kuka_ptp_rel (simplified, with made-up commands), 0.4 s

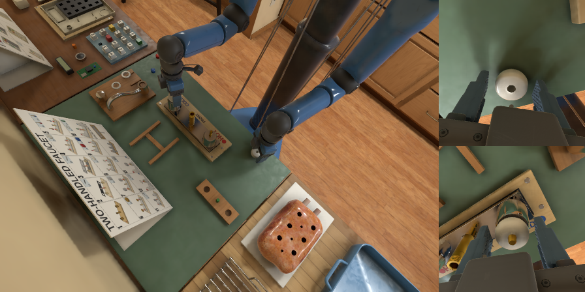R joints -5 11 95 0 -107 26, 500 -181 976, 0 0 -100, -36 -93 0, 60. L joints -8 -8 104 0 -96 -22, 385 175 903, 0 0 -100, -50 -87 0, 63. Torso joints 830. Base. Camera 806 243 1702, -37 -21 -91, -71 69 13

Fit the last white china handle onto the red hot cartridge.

L: PTP_REL {A1 -0.04, A2 0.19, A3 -1.06, A4 0.01, A5 0.81, A6 0.04}
L: GRIP(32.5)
